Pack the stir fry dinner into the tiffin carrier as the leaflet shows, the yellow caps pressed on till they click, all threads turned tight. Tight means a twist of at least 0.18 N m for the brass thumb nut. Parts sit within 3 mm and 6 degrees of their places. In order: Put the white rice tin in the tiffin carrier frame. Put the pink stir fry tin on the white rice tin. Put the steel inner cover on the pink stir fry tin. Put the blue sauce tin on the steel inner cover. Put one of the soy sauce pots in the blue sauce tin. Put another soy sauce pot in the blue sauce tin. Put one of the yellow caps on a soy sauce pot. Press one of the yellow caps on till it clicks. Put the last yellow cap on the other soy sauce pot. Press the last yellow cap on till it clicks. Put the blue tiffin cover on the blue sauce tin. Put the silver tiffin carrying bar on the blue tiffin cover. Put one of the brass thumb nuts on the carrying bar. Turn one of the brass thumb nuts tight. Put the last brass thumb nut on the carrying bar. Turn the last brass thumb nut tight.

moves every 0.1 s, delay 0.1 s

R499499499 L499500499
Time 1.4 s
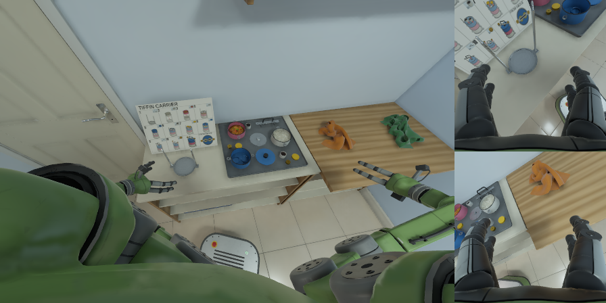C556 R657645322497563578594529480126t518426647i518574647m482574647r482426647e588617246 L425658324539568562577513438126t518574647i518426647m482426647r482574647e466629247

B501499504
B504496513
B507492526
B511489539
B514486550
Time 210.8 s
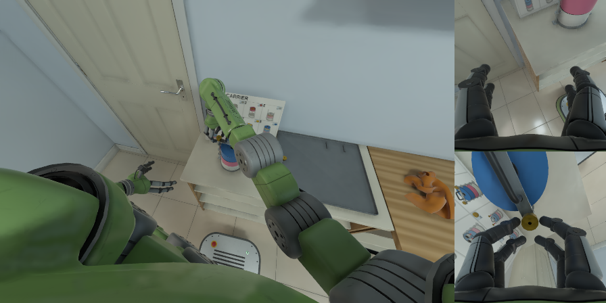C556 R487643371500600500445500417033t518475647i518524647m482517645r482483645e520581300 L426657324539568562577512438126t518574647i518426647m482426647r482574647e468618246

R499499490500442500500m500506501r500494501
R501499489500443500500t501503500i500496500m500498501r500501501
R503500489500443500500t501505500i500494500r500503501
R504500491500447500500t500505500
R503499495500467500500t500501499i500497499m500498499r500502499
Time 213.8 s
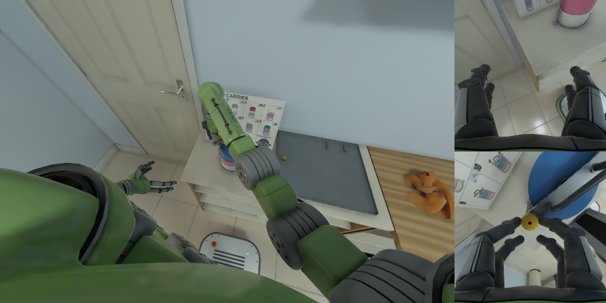C556 R487643366500600501560500420025t518480647i518521647m482518647r482481647e521590296 L426657324539568562577512438126t518574647i518426647m482426647r482574647e468618246

R499499502500523500500t500509496i500487495m500488495r500513495
R498499505500546500500i500488496
R499499507500556500500t500510497i500487496m500493498r500507498
R500499508500558500500
R502498507500557500500i500488496
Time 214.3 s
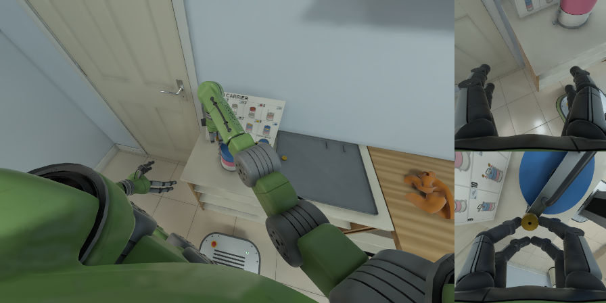C556 R487644368500600500512500401022t518481646i518519646m482507643r482493642e520585298 L426657324539568562577512438126t518574647i518426647m482426647r482574647e468618246

R504498507501557501500t500507498i500490497m500500501r500500501
R506499506501558500500t500506498i500493498m500503501r500497501
R507499504500558500500t500504499i500494499m500504502r500495502
R508499503500557500500t500503499i500496499m500505501r500495502
R508499502500553500500t500502499i500497499m500505501r500495501
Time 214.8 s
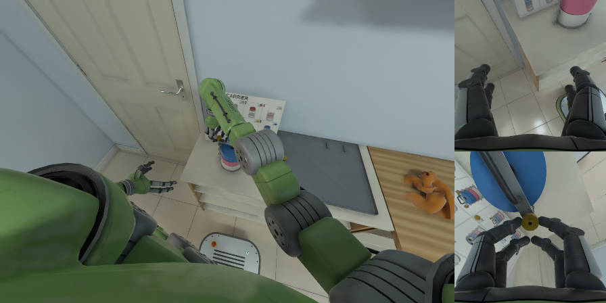C556 R489644372500600500412500452023t518481647i518520646m482510645r482490644e521575302 L426657324539568562577512438126t518574647i518426647m482426647r482574647e468618246

R506499500501534500500m500504501r500496501
Ri500498499m500503501
Rt500505499i500494499m500499500r500502500
R501499499500500500500t501508497i500489496m500493497r500507497
Rt501509497i500487496m500491497r500509497
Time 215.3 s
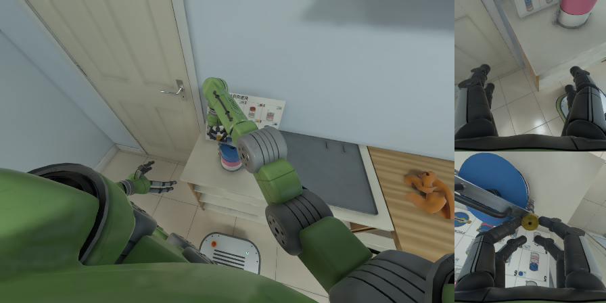C556 R491644373500600500400500491024t518481647i518520646m482513645r482487645e521575302 L426657324539568562577512438126t518574647i518426647m482426647r482574647e468618246

Ri500489497m500494498r500505498
Rt500505498i500493498m500499500r500501500
R501498498500500501500t500502500i500498500m500502501r500498501e501504501
R500498498499496501500t500499500i500501500m500503501r500497501
R497498497500476501500t500499500i500501500m500504501r500496501
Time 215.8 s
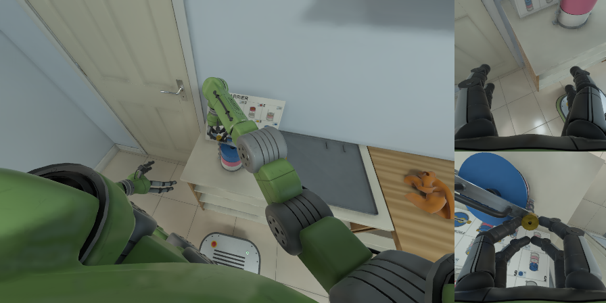C556 R491643373500600500400500491024t519481647i518520647m482508644r482492643e522575302 L426657324539568562577512438126t518574647i518426647m482426647r482574647e468617246

R493499496500455500500t500498499i500502499m500504500r500496500
R493500494500445500500t500498500i500502500m500504500r500496500
R494499493501442500500t500496500i500504500m500508501r500493501
R496499491501443500500i500502500m500510502r500490502
R497499490500443500500t500498500m500509502r500491502
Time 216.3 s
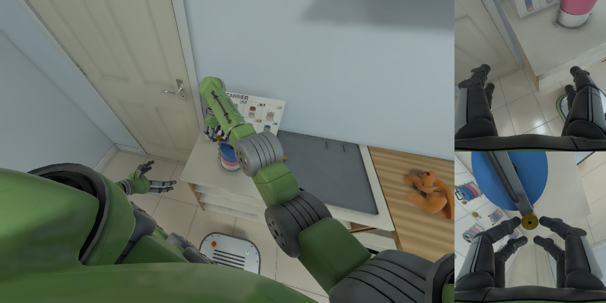C556 R487643371500600500445500417032t519476647i518524647m482516645r482485644e520581300 L426657324539568562577512438126t518574647i518426647m482426647r482574647e468617246

R499499490500443500500m500506501r500493501
R501500490500442500500t500503500i500498500m500499501r500501501
R503500490500442500500t500505500i500496500m500496501r500503501
R504499491500447500500t500505500i500496500
R503499494500467500500t500504500i500496500r500503500
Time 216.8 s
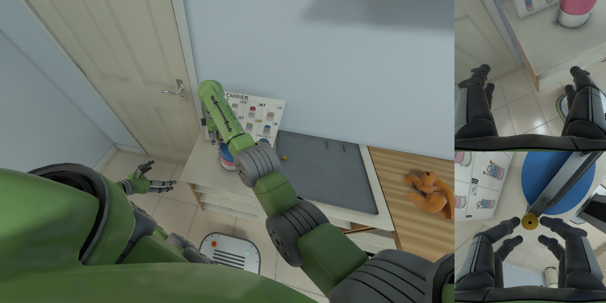C556 R487643366500600500547500412027t519479647i518522646m482520647r482480647e521589297 L426657324539568562577512438126t518574647i518426647m482426647r482574647e468617246

R501500497500492500500t500503499i500497499m500496498r500504498
R499500502500523500500t500504498i500494498m500493497r500507497
R498500505500546500500
R499499507500556500500t500506499i500493498m500494499r500505499
R501499508500558500500t500506499
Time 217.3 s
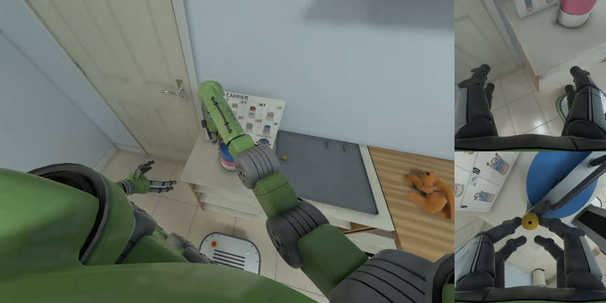C556 R487643367500600500522500403024t519480646i518520646m482513644r482487644e520585298 L426657324539568562577512438126t518574647i518426647m482426647r482574647e468617246

R502499507500558501500m500498500
R504499506500557501500
R506499505500557500500
R507499504500557500500t500504498m500501500r500499500
R508499503500558500500t500504499i500495499r500499501
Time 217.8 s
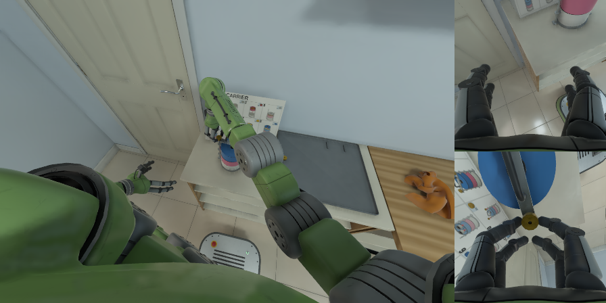C556 R488643372500600500424499435023t518481647i518520646m482510644r482489644e521576301 L426657324539568562577512438126t518574647i518426647m482426647r482574647e468617246

R509499501500554500500t500503499i500496499
R506499500500533500500t500501500i500499500r500501500
R502500498500507500500t500499500i500501500r500501499
R497499497500477500500m500501500r500499499
R493499496500454500500t500498500i500502500m500502500r500497500
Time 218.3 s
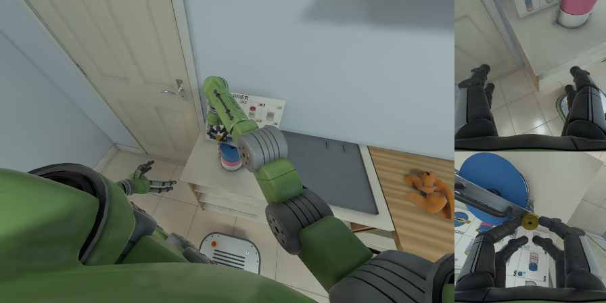C556 R490643373500600500401500484026t518479647i518521646m482511644r482489644e521575302 L426657324539568562577512438126t518574647i518426647m482426647r482574647e468617246

R493499495501445500500t500497500i500502500m500503500r500496500
R494499493501443501500t500495500i500504500m500507501r500493501
R496499492500443501500t500497500i500502500m500510502r500492502
R497499491500443500500t500499500m500509502r500492502
R499500489500442500500t500501500m500507501
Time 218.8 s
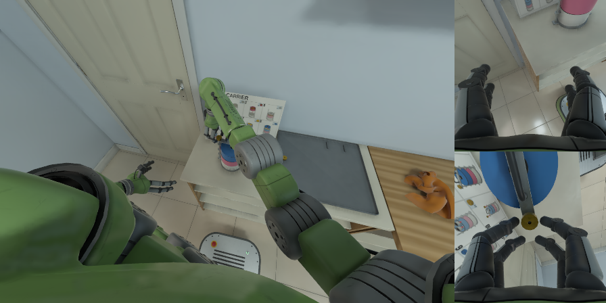C556 R487643370499600500453499412034t518475647i518524646m482517645r482482645e520580300 L426657324539568562577512438126t518574647i518426647m482426647r482574647e468617246

R501499489501442500500t500503500i500497500m500498501r500501501
R503499490501443500500t500506500i500495500m500496500r500504500
R504499491500447500500r500504500
R503499495500467500500t500502500i500499500r500502500
R501500498500493500500t500504498i500494498m500494498r500506498
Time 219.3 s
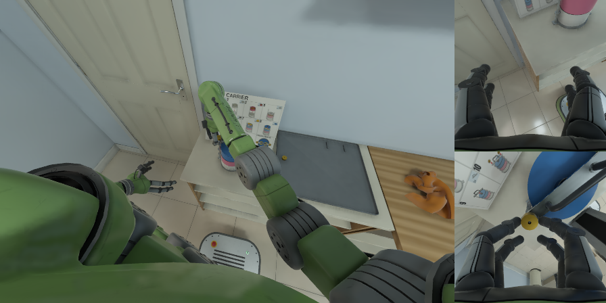C556 R487643366499600500560500420026t518479647i518521647m482519647r482481646e521589296 L426657324539568562577512438126t518574647i518426647m482426647r482574647e468617246

R499500502500523500500t500505498i500493498m500493498r500507498
R498499505500546500500t500506498i500492498m500493498r500507498
R499499507500555500500
R501499507500557500500
R503499507500558500500
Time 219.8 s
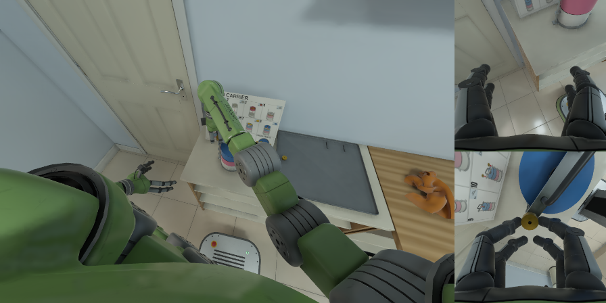C556 R487643368500600500501500400023t518480646i518520646m482511644r482489644e520583299 L426657324539568562577512438126t518574647i518426647m482426647r482574647e468617246

R504499507500558500500
R506499506500557500500
R507499504500557500500
R508499503500558500500
R509499501500554500500
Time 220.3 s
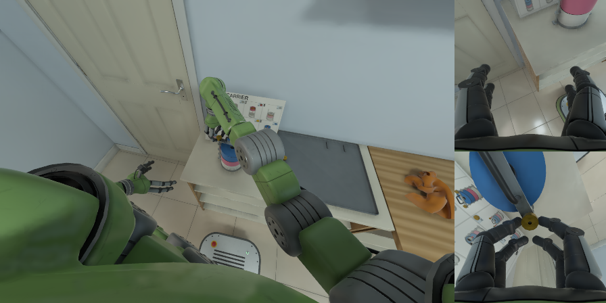C556 R489643372500600500412500452023t518480646i518520646m482511644r482489644e521574302 L426657324539568562577512438126t518574647i518426647m482426647r482574647e468617246

R506499499500533500500
R503499498500512500500
R501499498
hold
Rt500504499i500494498
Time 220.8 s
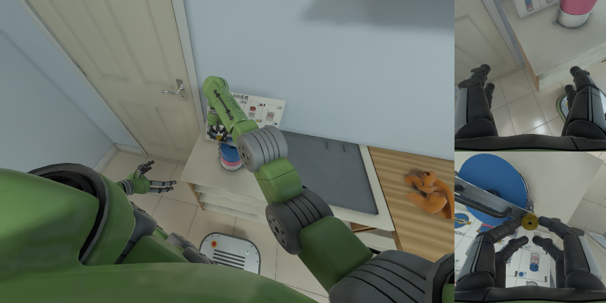C556 R491643373500600499400500492023t518480646i518520646m482511644r482489644e522574302 L426657324539568562577512438126t518574647i518426647m482426647r482574647e468617246

R500499498501499500500t500501500i500498500e500505500
R500499498501495500500t500499500i500501500m500501500r500499500
R497499497500476500500t500499500i500502500m500502500r500498500
R494499496500455500500t500498500i500502500m500503500r500497500
R493499495501444500500t500498500i500503500m500503500r500497500
